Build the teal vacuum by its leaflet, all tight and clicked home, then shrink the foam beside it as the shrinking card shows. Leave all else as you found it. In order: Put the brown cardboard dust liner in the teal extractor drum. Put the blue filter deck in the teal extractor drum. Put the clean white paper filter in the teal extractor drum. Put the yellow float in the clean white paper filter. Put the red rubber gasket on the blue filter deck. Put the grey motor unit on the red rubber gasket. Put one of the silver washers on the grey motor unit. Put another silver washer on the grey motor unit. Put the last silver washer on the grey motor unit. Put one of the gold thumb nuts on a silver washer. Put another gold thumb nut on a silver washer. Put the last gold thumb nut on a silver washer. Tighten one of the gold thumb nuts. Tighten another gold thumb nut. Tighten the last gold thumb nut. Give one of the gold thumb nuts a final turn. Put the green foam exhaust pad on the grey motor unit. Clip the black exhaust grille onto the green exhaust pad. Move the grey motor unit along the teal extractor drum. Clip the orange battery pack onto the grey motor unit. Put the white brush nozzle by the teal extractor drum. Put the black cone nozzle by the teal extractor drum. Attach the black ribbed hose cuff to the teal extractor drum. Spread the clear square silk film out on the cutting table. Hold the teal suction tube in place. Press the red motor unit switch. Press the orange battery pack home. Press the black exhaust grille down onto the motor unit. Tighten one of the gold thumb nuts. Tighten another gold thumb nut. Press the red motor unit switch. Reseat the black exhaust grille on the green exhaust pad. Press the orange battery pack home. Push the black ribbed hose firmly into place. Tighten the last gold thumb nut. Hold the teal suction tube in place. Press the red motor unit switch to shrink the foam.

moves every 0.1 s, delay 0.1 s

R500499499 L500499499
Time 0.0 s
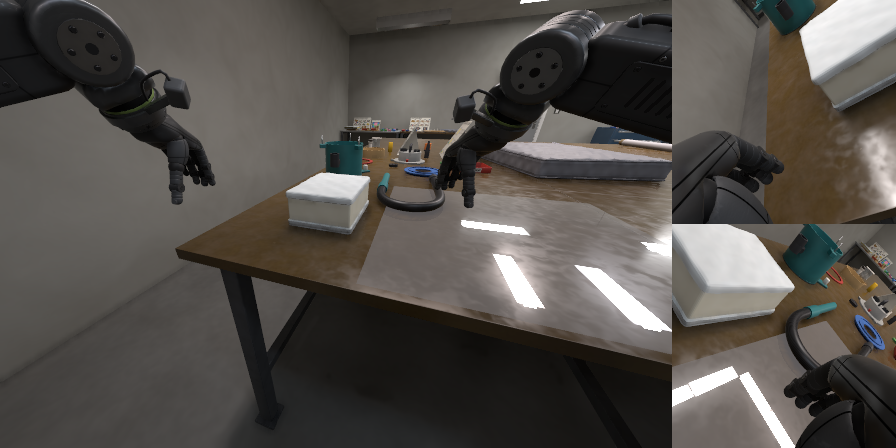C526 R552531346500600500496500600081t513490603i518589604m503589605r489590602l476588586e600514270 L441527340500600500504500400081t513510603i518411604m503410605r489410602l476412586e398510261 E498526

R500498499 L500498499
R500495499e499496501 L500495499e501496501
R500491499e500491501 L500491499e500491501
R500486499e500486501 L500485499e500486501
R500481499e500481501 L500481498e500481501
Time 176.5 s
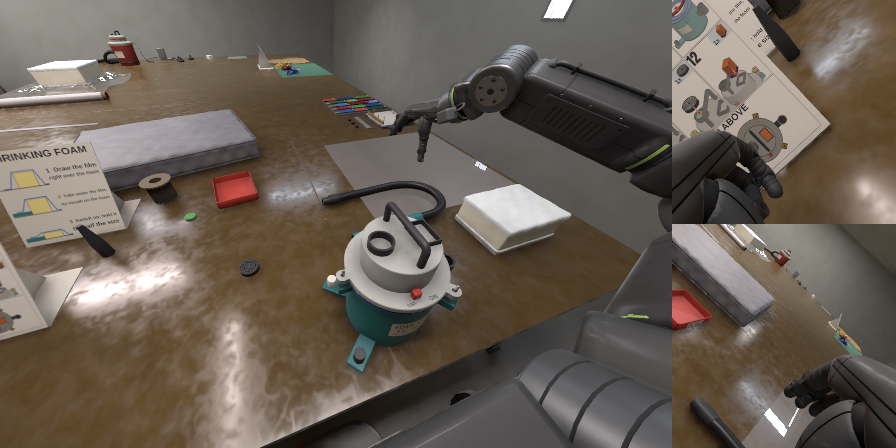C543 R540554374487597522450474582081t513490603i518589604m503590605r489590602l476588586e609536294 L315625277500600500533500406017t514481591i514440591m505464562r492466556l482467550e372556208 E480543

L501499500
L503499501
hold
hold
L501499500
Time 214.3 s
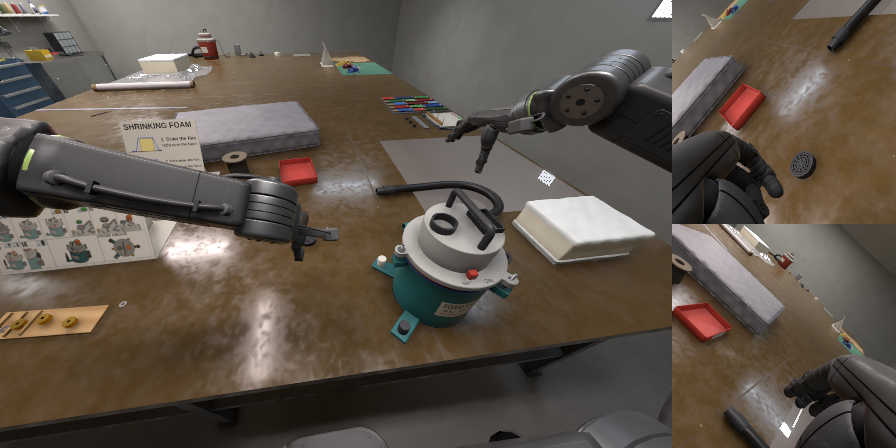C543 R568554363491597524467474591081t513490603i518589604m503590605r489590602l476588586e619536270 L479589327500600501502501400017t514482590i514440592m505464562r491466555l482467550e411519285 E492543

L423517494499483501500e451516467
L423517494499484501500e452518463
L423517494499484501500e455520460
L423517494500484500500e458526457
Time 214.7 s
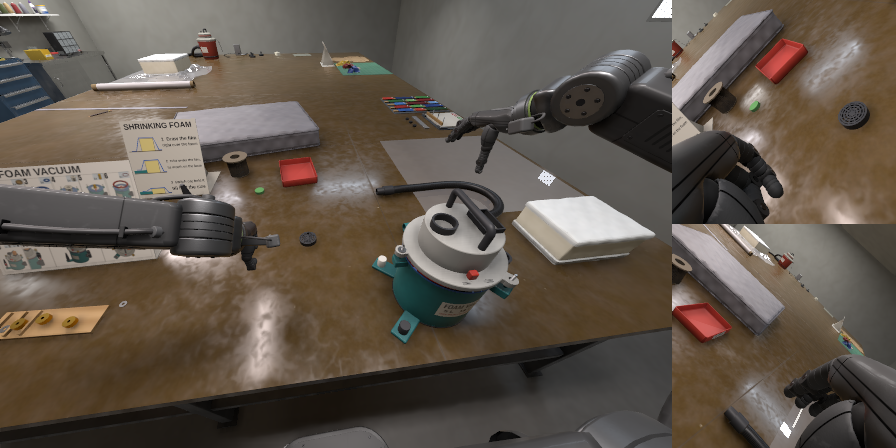C543 R568554363491597524467474591081t513490603i518589604m503590605r489590602l476588586e619536270 L453595325500600500521500402017t514482590i514440592m505464562r491466555l482467550e394525274 E492543

L423517494500484500500e460530454
L422518494500484501500e465529453
L422518494500484501500e472527454
L423517494500483501500e477527456
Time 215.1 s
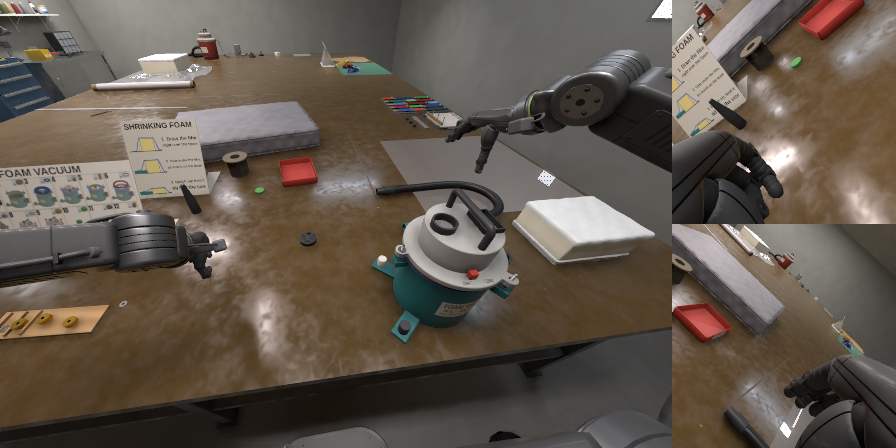C543 R568554363491597524467474591081t513490603i518589604m503590605r489590602l476588586e620536270 L427601324501600500538500408017t514482590i514440592m505464562r491466555l482467550e380534258 E492543

L423517495500483501500e481531458
L423517494500484501500e486532462
L423518494500484501500e489530465
L423517494500484501500e493521470
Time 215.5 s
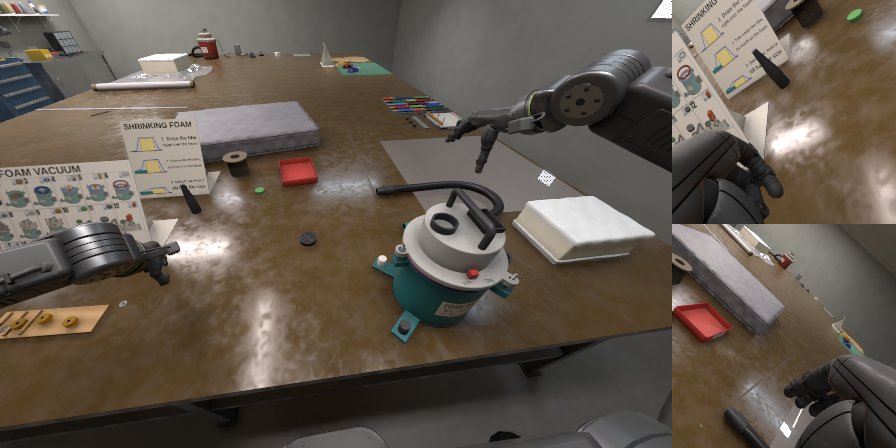C543 R568554363491597524467474591081t513490603i518589604m503590605r489590602l476588586e620536270 L398607323501600500557500418017t514482590i514440592m505464562r491466555l482467550e371546240 E492543

L422517494500483501500e495517476
L423517494500484501500
L423517494500484501500
L423517494500484501500
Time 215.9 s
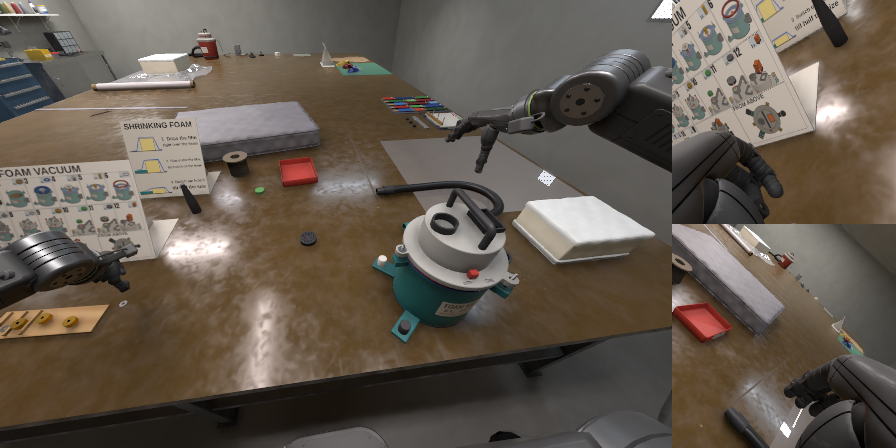C543 R568554363491597524467474591081t513490603i518589604m503590605r489590602l476588586e620536270 L375612321501600500570499428017t514482590i514440592m505464562r491466555l482467550e370551234 E492543

L423517494500483501500
L423516494500483501500
L423516494500484502500
L423516494500484502500
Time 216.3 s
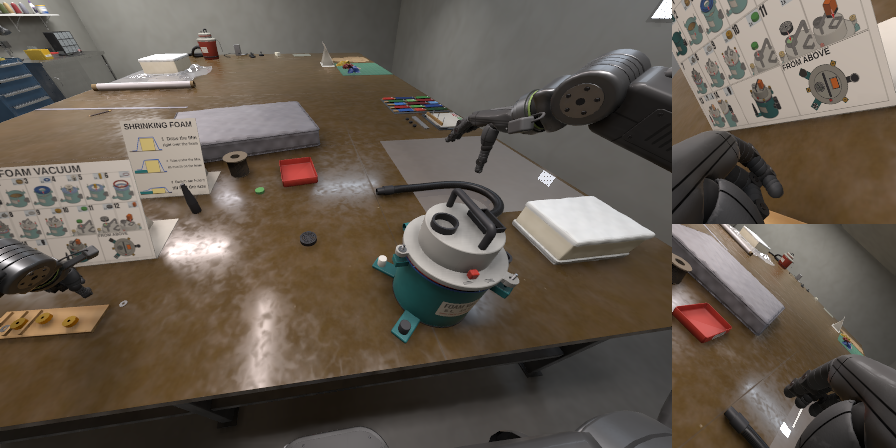C543 R568554363491597524467474591081t513490603i518589604m503590605r489590602l476588586e620536270 L349618320501600499582499443017t514482590i514440592m505464562r491466555l482467550e370552233 E492543

L423516494500484502500
L428515495501484501500
L449509496501489502500
L473504498501494502500
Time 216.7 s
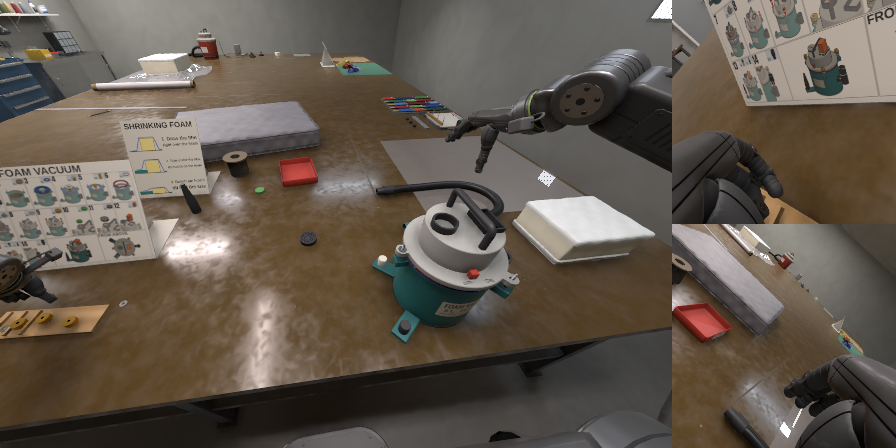C543 R568554363491597524467474591081t513490603i518589604m503590605r489590602l476588586e620536270 L323624318501600500592499460017t514482590i514440592m505464562r491466555l482467550e372554243 E492543

hold
hold
hold
hold
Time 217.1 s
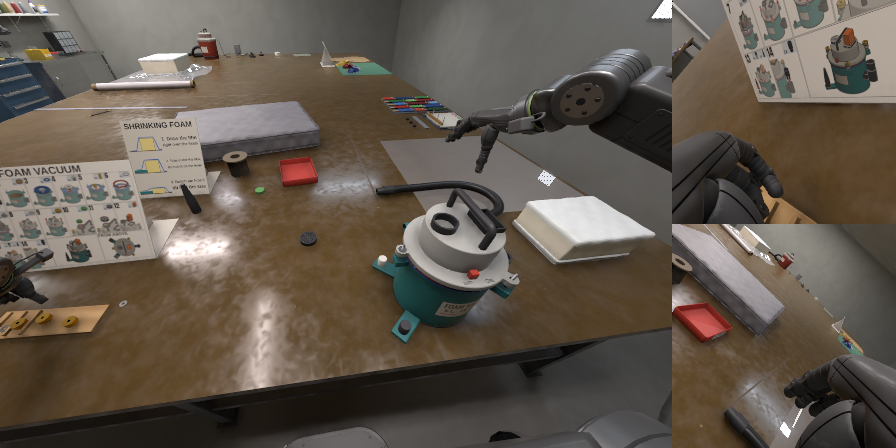C543 R568553363491597524467474591081t513490603i518589604m503590605r489590602l476588586e620536270 L320624318500600500592500462017t514482590i514440592m505464562r491466555l482467550e372554244 E492543

hold
hold
L502499498
hold
hold
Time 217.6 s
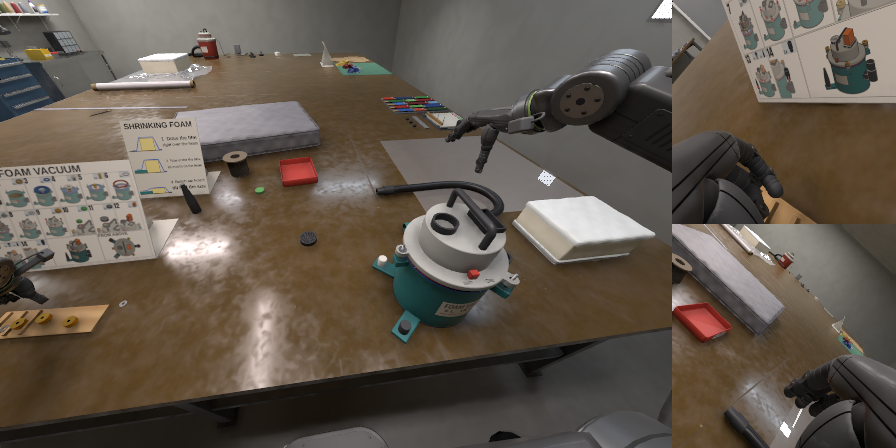C543 R568554363491597524467474591081t513490603i518589604m503590605r489590602l476588586e620536270 L320625318500600500592500462017t514482590i514440592m505464562r491466555l482467550e372554244 E492543

hold
hold
B500496500
B500485500
B499470500
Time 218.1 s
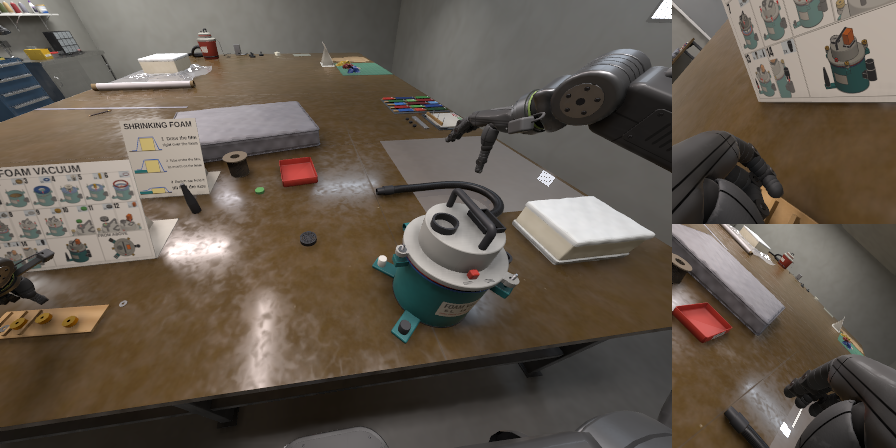C543 R568553363491597524467474591081t513490603i518589604m503590605r489590602l476588586e620536270 L321625318500600500592500462017t514482590i514440592m505464562r491466555l482467550e373554244 E492543

B499457500
L507494500 B499448499
B499446499
B499449500
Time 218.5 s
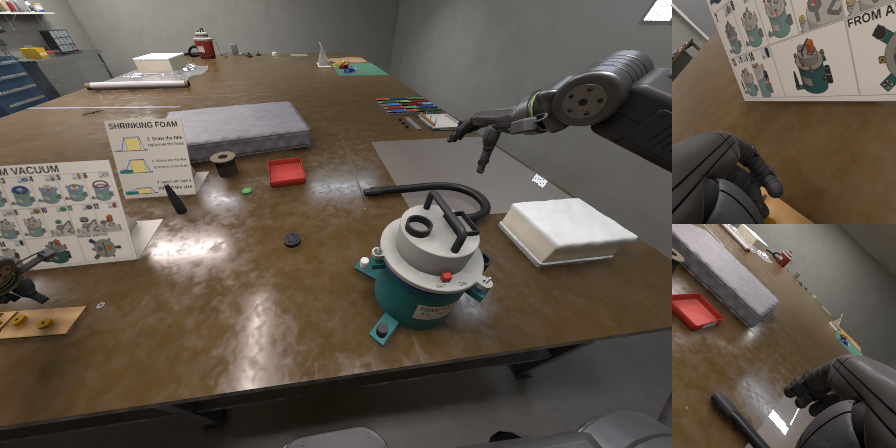C543 R569554363491597524467474591081t513490603i518589604m503590605r489590602l476588586e621537270 L321624319500600500592500462017t514482590i514440592m505464562r491466555l482467550e373554244 E492543

B500458500
L496503498 B500472500
B500488500
hold
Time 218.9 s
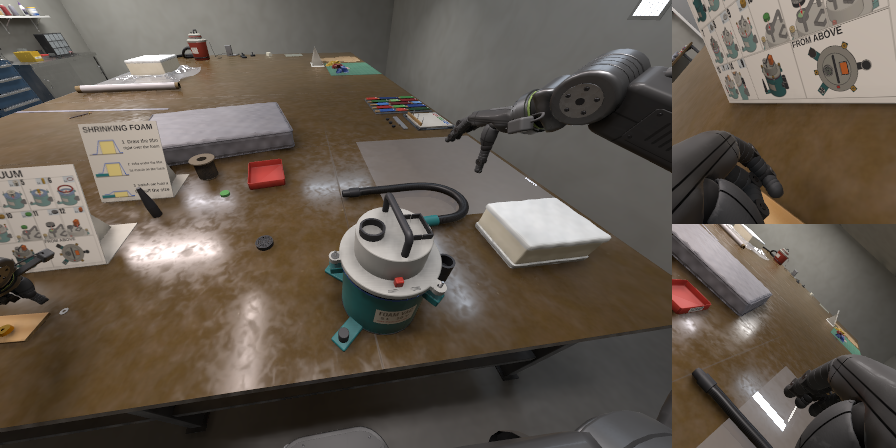C543 R567554363491597524467474591081t513490603i518589604m503590605r489590602l476588586e617536270 L319624318499600500592501462017t514482590i514440592m505464562r491466555l482467550e370554244 E492543

hold
hold
hold
hold
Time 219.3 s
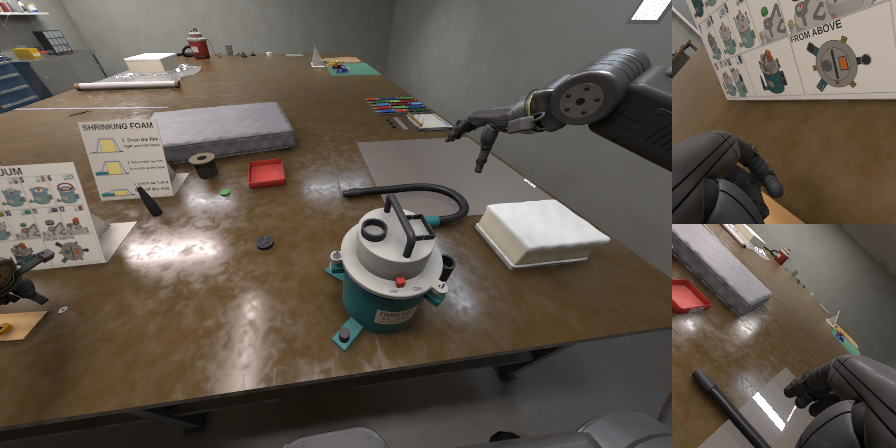C543 R568553363492597524467474591081t513490603i518589604m503590605r489590602l476588586e621536270 L321625318500600500592500462017t514482590i514440592m505464562r491466555l482467550e373554244 E492543

hold
hold
hold
E506500
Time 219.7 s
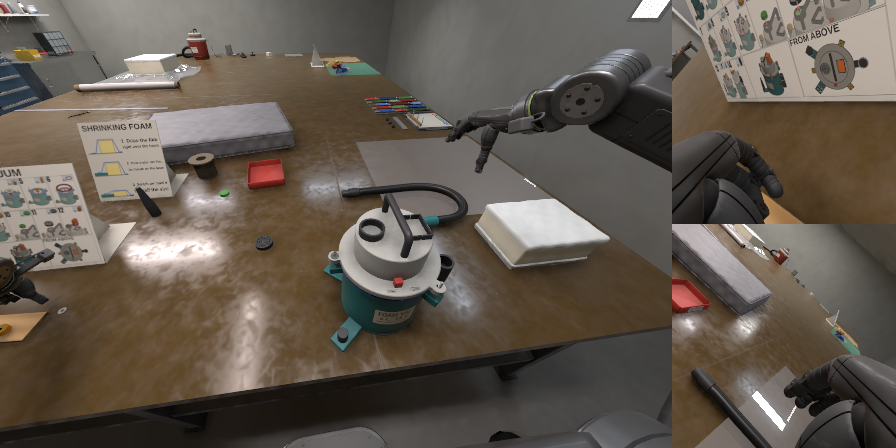C543 R568554363491597524467474591081t513490603i518589604m503590605r489590602l476588586e619536270 L320625318500600500592500462017t514482590i514440592m505464562r491466555l482467550e372554244 E492543

E528500
E560500
E593500
E615500
